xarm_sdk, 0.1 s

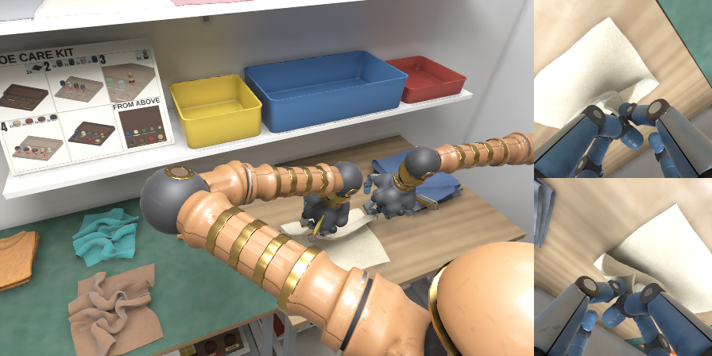R 632 -102 147, 36 -2 -93, 4 100 0, 2, tips 0 -7 176, -21 0 142, -1 14 177, -72 0 179. L 640 113 147, 36 -1 -93, 5 100 0, 1, tips 0 5 176, -21 0 142, 0 -15 178, -72 0 179. Base. Camera 25 507 920, 72 -27 -64, -35 -94 1
right.set_servo_cartesian([632.1, -101.9, 147.1, -179.9, 21.4, 177.6])
right.set_gripper_position(8)
right.move_thumb(0.0, -7.2, 176.3)
right.move_index(-20.8, 0.0, 141.6)
right.move_middle(-0.8, 14.3, 177.3)
right.move_ring(-71.9, 0.0, 178.9)
left.set_servo_cartesian([640.0, 113.2, 147.2, 179.7, 21.1, 177.1])
left.set_gripper_position(3)
left.move_thumb(0.0, 5.5, 175.7)
left.move_index(-20.6, -0.1, 142.0)
left.move_middle(-0.4, -14.9, 177.7)
left.move_ring(-72.0, 0.1, 178.7)
base.move(0.0, 0.0, 0.0)

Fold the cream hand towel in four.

right.set_servo_cartesian([616.1, -99.5, 136.2, -180.1, 19.5, 176.0])
right.set_gripper_position(0)
right.move_thumb(0.0, 4.8, 168.3)
right.move_index(-20.3, 0.0, 142.3)
right.move_middle(-0.3, 0.3, 169.9)
right.move_ring(-71.8, 0.0, 178.6)
left.set_servo_cartesian([627.3, 118.3, 136.3, 179.5, 19.2, 176.0])
left.set_gripper_position(0)
left.move_thumb(0.0, -5.2, 168.8)
left.move_index(-20.6, 0.0, 142.1)
left.move_middle(0.4, -1.6, 170.3)
left.move_ring(-71.5, 0.1, 178.8)
